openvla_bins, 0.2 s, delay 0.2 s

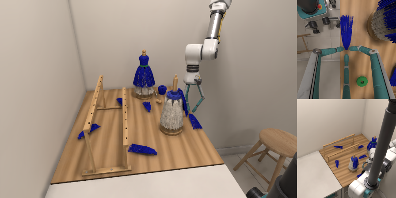R 219 57 885, 2 94 33, -93 -10 34, 22, tips 0 -17 200, 15 9 200, -15 9 199. Base. Camera 518, 1 -87 -49

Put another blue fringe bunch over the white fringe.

128 131 129 128 128 128 23 128 131 127 124 126 127 131 126 127 128 128 128
